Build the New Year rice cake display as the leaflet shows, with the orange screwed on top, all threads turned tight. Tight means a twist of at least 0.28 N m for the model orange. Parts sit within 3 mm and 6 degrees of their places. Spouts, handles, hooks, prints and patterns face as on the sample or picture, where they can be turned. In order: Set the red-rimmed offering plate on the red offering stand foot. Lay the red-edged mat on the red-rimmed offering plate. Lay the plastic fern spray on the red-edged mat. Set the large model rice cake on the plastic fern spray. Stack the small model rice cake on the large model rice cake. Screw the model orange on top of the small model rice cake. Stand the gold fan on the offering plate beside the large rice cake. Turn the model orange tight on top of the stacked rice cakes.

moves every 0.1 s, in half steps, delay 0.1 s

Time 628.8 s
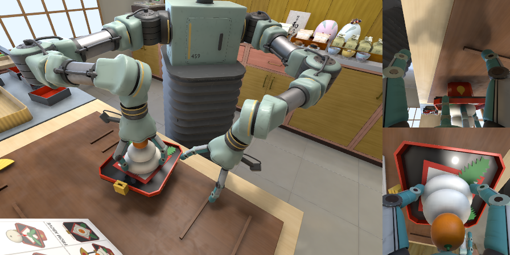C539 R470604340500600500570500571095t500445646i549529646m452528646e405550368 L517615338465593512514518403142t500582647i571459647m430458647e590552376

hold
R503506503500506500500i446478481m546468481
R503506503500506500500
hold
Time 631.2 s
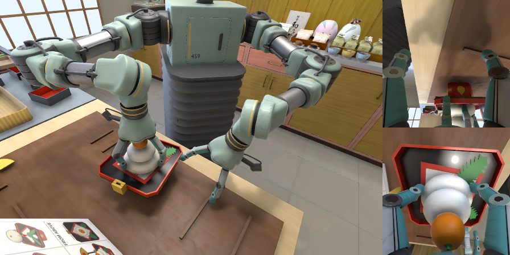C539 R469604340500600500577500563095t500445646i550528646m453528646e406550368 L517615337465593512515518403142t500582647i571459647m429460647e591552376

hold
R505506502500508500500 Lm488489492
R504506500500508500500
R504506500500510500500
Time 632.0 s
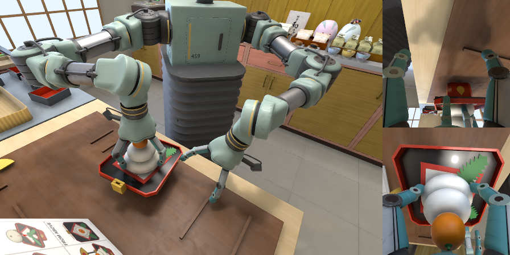C539 R469604340500600500579500561095t500445646i550528646m453529646e406551368 L517615337465593512515518403142t500582647i571459647m429461647e591552376

Lm487487492
R504506500500508500500
hold
Lm487487490
R504506500498508501500 Lm487486490
hold
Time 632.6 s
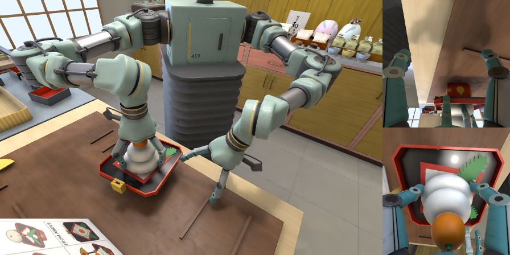C539 R469604340500600500580500560095t500445646i550528646m453529646e405551368 L517615337465593512515518403142t500582647i571459647m429460648e591552376

Lm487486490
R504506498500508500500
Lm487486489
Rt501537492i443483481m543466482
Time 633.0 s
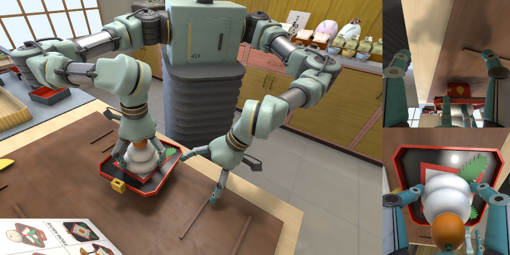C539 R469604340500600500580500560095t500445646i550528646m453529646e405551368 L517615337465593512516518403142t500582647i571459647m429460647e591552376

R504506498498508501500 Lm487485490
R504506498498510501500
hold
R504506498500512500500 Lm487485490
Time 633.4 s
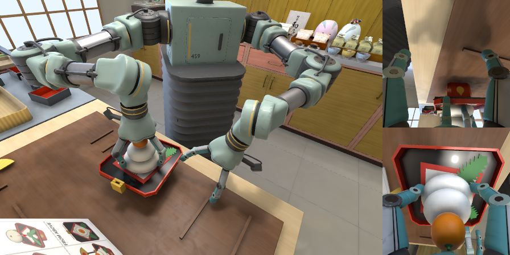C539 R469604340500600500580500559095t500446646i550528646m453529646e405551369 L517615337465593512516518403142t500582647i571459647m429460646e591552376

hold
Ri450472482m547471482
Lm487485490
hold
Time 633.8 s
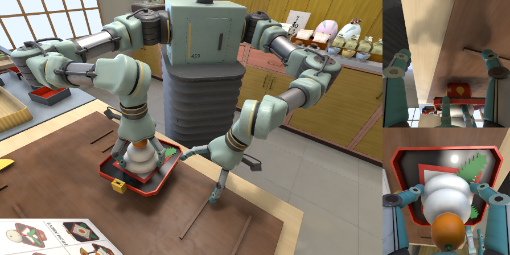C539 R469604340500600500582500557095t500445646i551527646m454529646e405551369 L517616337465593512516518403142t500582647i571459647m429458646e590552376

hold
Rt500538491i447476482m543469483 Lm487490492
R503506501500506500500
Ri445478482 Lm488492493
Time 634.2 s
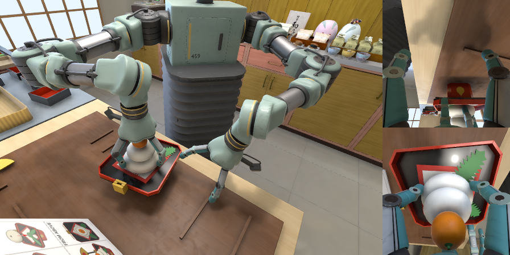C539 R469604340500600500583500556095t500445646i553525646m456530646e406551368 L517616338465593512515518403142t500582647i571459647m428453645e590552376

Lm489493493
R503506501500506500500i445479482m541468483 Lm489494493
Lm489495494
Ri444480482m541467483 Lm489495494
R504506500500506500500 Lm489496494
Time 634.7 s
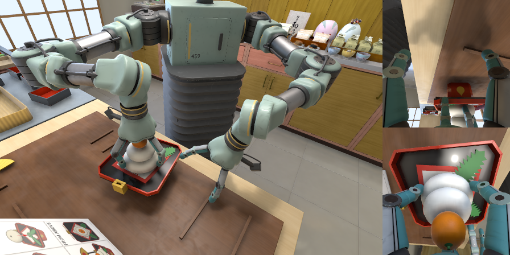C539 R469604340500600500583500555095t500445646i553525646m456530646e405551368 L517616338465593512515518403142t500582647i571459647m428455646e590552376

Lm489496494
Ri444481482m541466483 Lm489496494
Lm489496494
hold
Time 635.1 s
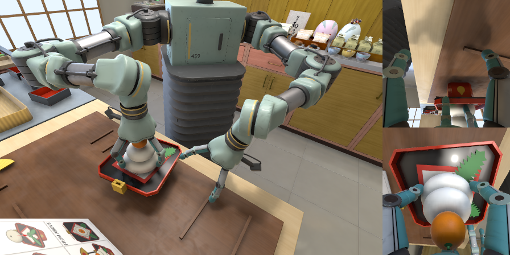C539 R469604340500600500584500555095t500445646i553525646m455529646e406551368 L517615338465593512514518403142t500582647i571459647m428457646e590552376

R503502501500502500500 L496500500500498500500
R503498503500498500500 L500500491500496500500m490495494
R503496503500492500500i444481482m541466483 L499500478500492500500
R505496502498490501500 L497498464499490498500
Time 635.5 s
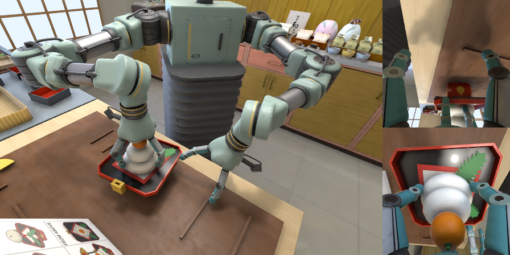C539 R469604340500600500583500556095t500445646i551527646m453528646e405551369 L517616337464593512515518403142t500582647i571459647m428457646e590552376

L492496453499484498500m492498496
R508496498i449478482m547470481 L484496446500482500500m493499497
Ri451476482m549471481 L479496441500480500500m495500498
R510496498500502500500i453475483m550472481 L477496440500478500500m498500499
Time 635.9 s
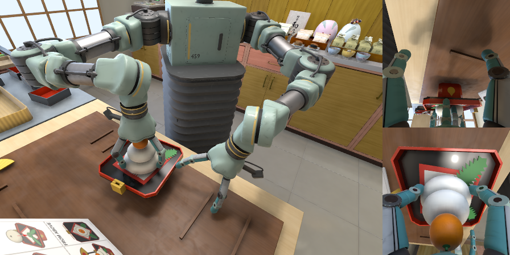C539 R469604340500600500581500559095t500445646i546530646m449525646e405551368 L515616329464593509523519404142t500582647i571459647m423456643e586552375

L472496445500478500500m500501500
L468496451498480501500m502501501
R505498502498502501500 L470496463498484501500m503501502
Ri453474483m550473482 L476496476m504501502
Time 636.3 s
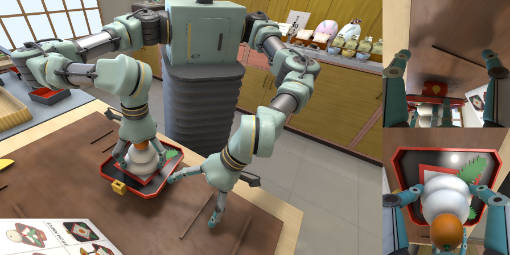C539 R470604339500600500581499558095t500445646i546530647m449525646e406551368 L511615319463593506534519408142t500582647i571459647m424457644e575552373

R503500503498498501500 L482496489499494498500m503501502
R503502503500494500500 L488498497
R503504503500486500500i453473483m551474481 L491498504m500499500
R503508503500478500500 L493498508
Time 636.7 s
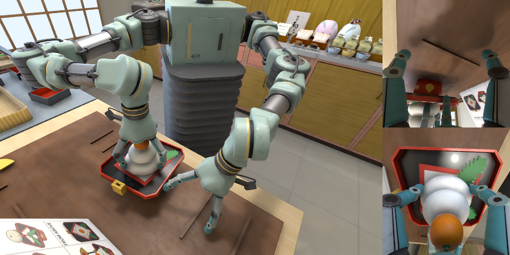C539 R470604339501600500581500558095t500445646i546530646m449525646e406551368 L508615316463593504537519409142t500582647i571459647m430460647e568552373

R503508503498470501500i454472483m551476481 L493500508
R505510502498464501500 L493500508500500500500
R506510504500460500500i457470484m553478482 L490502507m494497498
R506510504500456500500 Lm492497497
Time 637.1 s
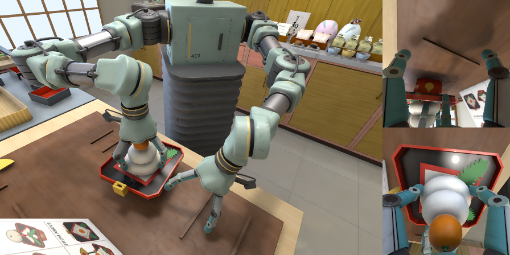C539 R470604339500600499574500568096t500444646i544531646m447523646e406550368 L508615316462592504537519409142t500582647i571459647m435461649e568552373

R509508505500454500500t500539492i460469485m556481482 Lm489497496
R509508505500452500500i457470483m554478482 Lm486497495
R510508507500456500500 Lm483496494
R511508506500462500500 Lm480495493
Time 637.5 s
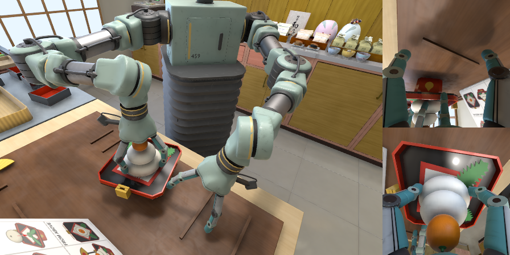C539 R469604339500600499561500579096t500442646i542530646m445519646e406549368 L508614316461592504536519409141t500582647i571459647m441459650e569552373

R512508508500468500500 Lm478495491
R514508507502470499500 Lm475495490
R514508507502470499500 Lm472495489
R515508509502470499500 Lm470496488
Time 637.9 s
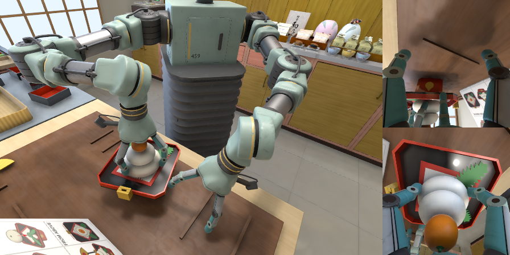C539 R469604339500600499554501584096t500440646i540529646m444517645e405549368 L508614316460592504536520409141t500582647i571459647m443457650e569552373

R515508509502470499500 Lm468496487
R515508509502470499500 Lm466496485
R515508509502470499500 Lm464496484
R518508509502470499500 Lm462496483
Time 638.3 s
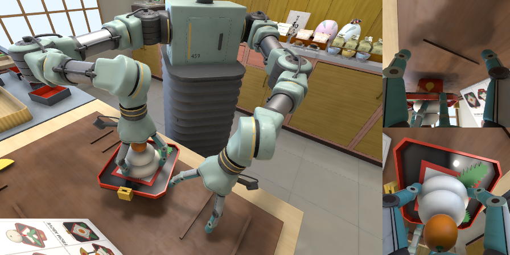C539 R469604339500600499549501587096t500440646i539530646m443515645e405548368 L508614316461592504535519408142t500582647i571459647m442457649e570552373

R518508509502468499500 Lm461496482
R518508509502468499500 Lm460496480
R518508509502468499500 Lm459496478
R518508509501468497500 Lm459496476
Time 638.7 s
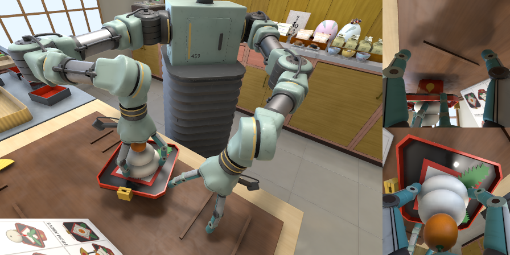C539 R469604339499600499544501590096t500439646i539531646m443513645e405548368 L509615316461592504535519408142t500582647i571459647m439456650e570552373

R518508511501466497500 Lm458496475
R518508511502466499500 Lm458496474
R520508510504464498500 Lm458496473
R514508511504468498500 Lm465494475
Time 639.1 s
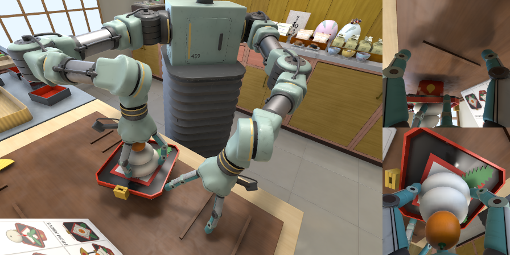C539 R469604339499600499536501593095t500440646i542535646m449509645e405547368 L508616317462592504535519408142t500582647i571459647m426464648e569553373

R511508510501466497500 Lm472492478
R512508512501460497500 Lm477490480
R512508512502454499500 Lm481489482
R512508512502452499500 Lm483490484
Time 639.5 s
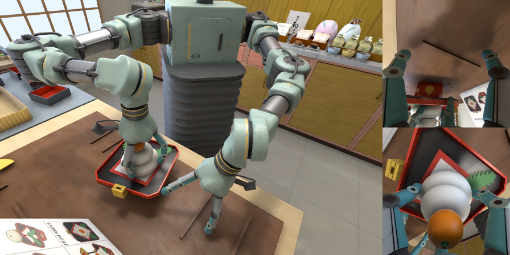C539 R470604339499600499525501597095t500441646i541539645m450505645e406547368 L508616316463593504537518409142t500582647i571459647m421468646e568552373

R511508510502456499500 Lm486490485
R510508508501464497500 Lm484489487
R510508508503472497500 Lm482488489
R510508508504476498500 Lm481488491
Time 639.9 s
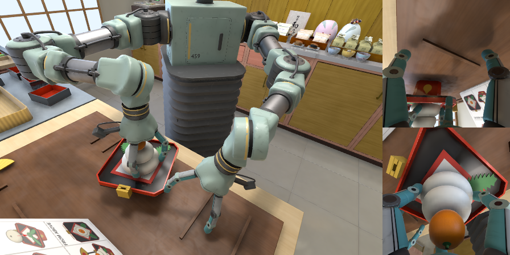C539 R470604339499600499510501599095t500442646i539542645m450504644e406546368 L508615317463593504537518409142t500582647i571459647m429467643e568552373

R510508508504478498500 Lm481488492
R510508508502478499500 Lm479490492
Lm477488491
Rm550496485 Lm476487489
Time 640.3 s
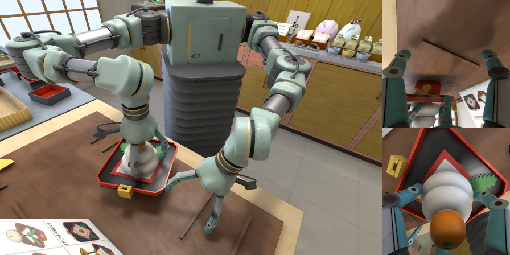C539 R470604339499600499507501600094t500442646i539542645m450504644e406546368 L508615316462593504537519409142t500582647i571459647m432464645e569552373

Lm475486488
Lm475486486
hold
Lm475486484
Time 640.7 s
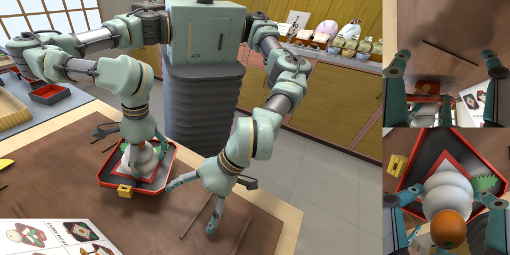C539 R470604339499600499506501600094t500443646i540543645m450505644e406546368 L509615316462592503537519409142t500582647i571459647m431462649e569552373

R511506506503488497500t500527497i469471493m535496493 L481500511m475486482
R510504507501498497500t500506500i493493501m508499500 Lm474486481
R503502505502512499500t500498500i498499500m495502500
R499500507501524497500t500495500i498498501m492504500 Lm480485482
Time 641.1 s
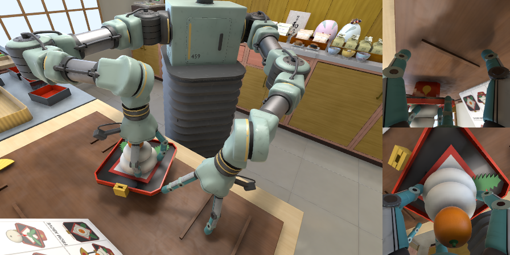C539 R470605339500600500506500600094t500444646i545547644m456502644e406546368 L507616316463593504538519409142t500582647i571459647m423463647e568553373

R497496503499530498500t500495500i499498501m491504500 Lm486488486
R495494503499534498500t500495500i501497502m492507501 L503496507m498495495
R495494503500532500500t500488500i513496502m486519502 L508498503m510502504
R495494503500528500500t500484501i522501501m484526502 L512498503m517507510
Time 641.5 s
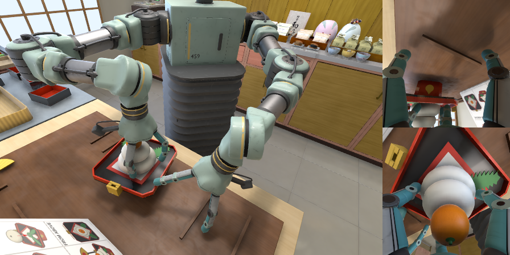C539 R469604340500600500523500597106t500437646i546545646m446509645e405547368 L506615317463593504537519409142t500582647i571459647m411451636e568552373

R496494502500522500500t500486501i521500500m485522501 L514498502m515507509
Ri511497500m492515500 L517496503m510506506
Rt500497500i503495500m498509500 L518496501m506503503
Ri500496500 L521496502
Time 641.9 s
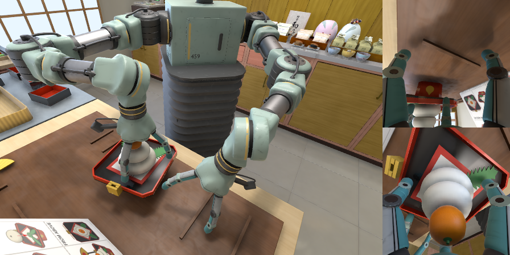C539 R469604340500600500534500594142t500421647i568543646m430535647e405547369 L508615317463593504537519409142t500582647i571459647m427458646e569552373

Rt500501500i500498500 L518498501
Rt500501500m501501500 L514498502
hold
hold
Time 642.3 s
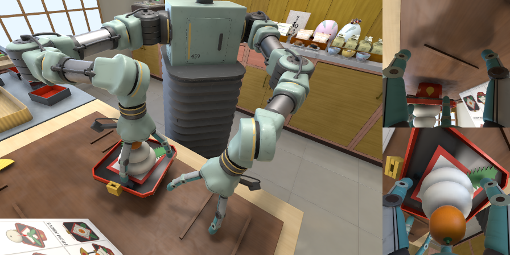C539 R469604340500600500534500594142t500421647i568540647m431539647e405547369 L511615316463593504537519409142t500582647i571459647m429459646e571552373

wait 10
R502492504
R502486504
R502476504
R501468502
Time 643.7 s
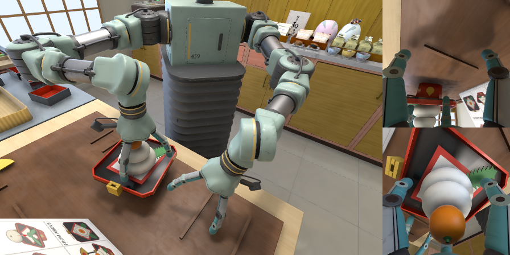C539 R469603340500600500534500594142t500421647i568540647m431539647e405547369 L511616316463593504537519409142t500582647i571459647m429459646e571552373

R501464502
R501466502
R502472504
R502480504
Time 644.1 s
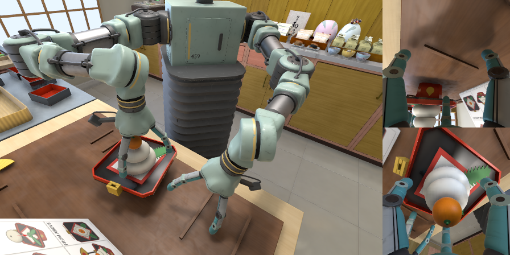C539 R468599340500600500534500594142t500421647i568540647m431539647e405544369 L511616316463593504537519409142t500582647i571459647m429459646e571552373

hold
hold
hold
hold
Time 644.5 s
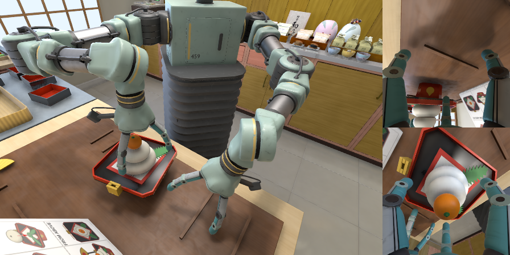C539 R469597340500600500534500594142t500421647i568540647m431539647e405543369 L511616316463593504537519409142t500582647i571459647m429459646e571552373

R501498502500508500500 L493496503
R498498501501518497500 L485496500
R494500501500534496500 L478496499
R489500501501548493500 L477496498
R487502501503564492500 L477498498
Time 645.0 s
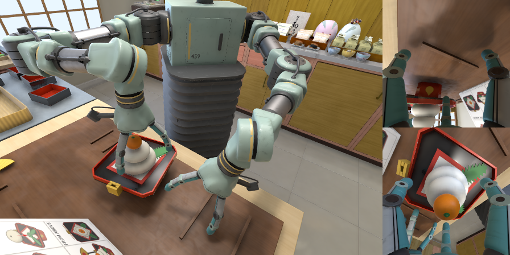C539 R468597340501600500542499591142t500421647i568540647m431539647e404544369 L509615316463593504537519409142t500582647i571459647m429459646e568552373

R487502501505574491500 L479498498
R485502500507582490500 L487498500
R485502500508584490500
R485502500508582490500
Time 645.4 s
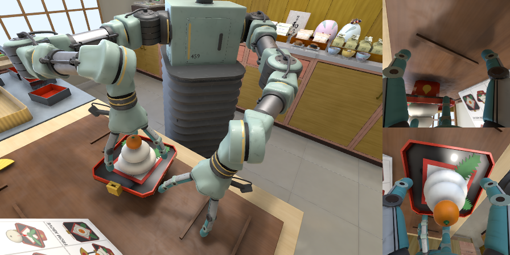C539 R466597339506600501572495569142t500421647i568540647m431539647e401547372 L505616315463593504537519409142t500582647i571459647m429459646e562552373

R485504500509576491500
R489506501508562494500
R492508502506548495500
R496514502505530496500
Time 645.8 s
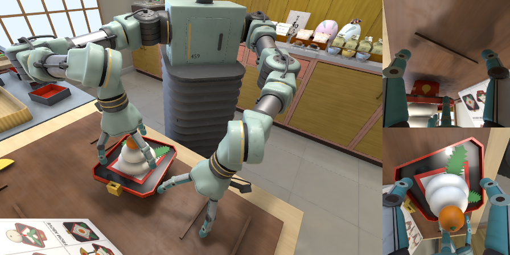C539 R463598339512599502594488531142t500421647i568540647m431539647e398551375 L505616314463593504537519409142t500582647i571459647m429459646e562552373

R499520503
R501524502502506499500
R502524504
R503516501
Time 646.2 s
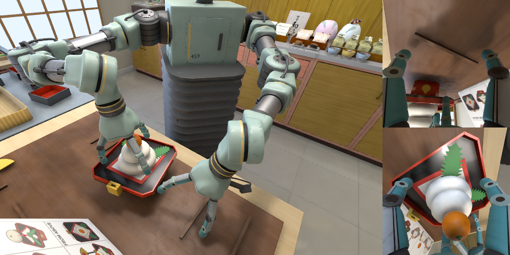C539 R463602339514599503597486518142t500421647i568540647m431539647e397553376 L505616314463593504537519409142t500582647i571459647m429459646e562552373

hold
hold
R502498504
hold
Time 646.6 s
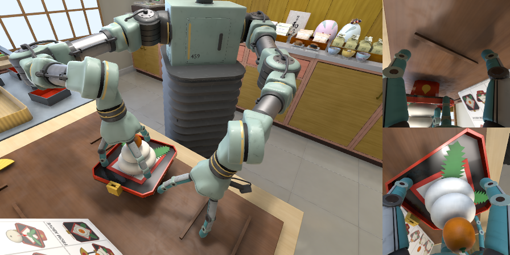C539 R463604339514599503597486518142t500421647i568540647m431539647e397555376 L505616314463593504537519409142t500582647i571459647m429459646e562552373

hold
hold
hold
L501496506
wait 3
L501496506
R503500503498498501500 L499496507
L497496508
